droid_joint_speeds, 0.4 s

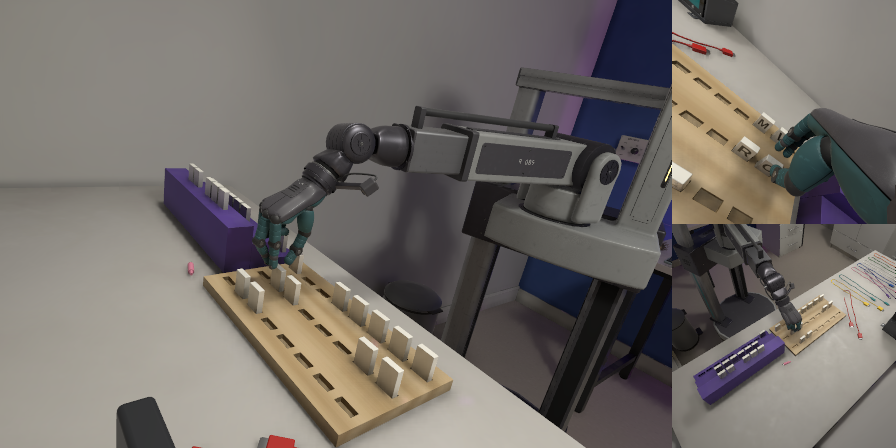R joints 31 89 102 10 -51 -16, 669 -319 893, 4 -1 -100, 95 -31 4, 19, tips 15 30 122, 23 65 123, 6 65 123, -9 31 78, -18 32 70. Torso joints 596. Base. Camera 1192 92 1200, -81 -49 -33, -56 81 17

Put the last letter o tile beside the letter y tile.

[0.01, -0.01, 0.003, 0.01, 0.01, -0.01, 0.82, 0.000, 0.006, -0.001, 0.000, -0.009, -0.001, 0.000, -0.005, 0.000, 0.000, 0.000, 0.000, 0.000, 0.000, 0.000, 0.000, 0.000, 0.000, 0.000]
